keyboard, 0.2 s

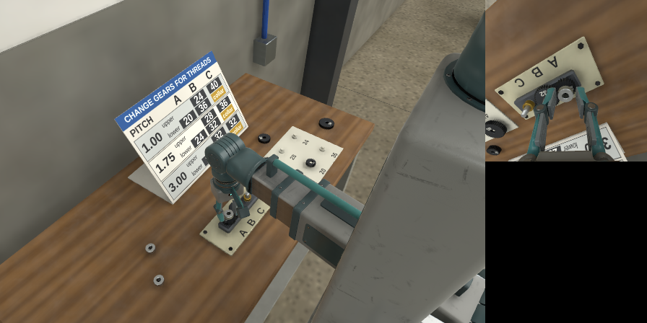R -34 762 522, 0 100 0, -89 0 -46, 33. Camera 833, 0 73 68, 100 -1 0

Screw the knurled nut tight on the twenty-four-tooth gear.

> q1 x18
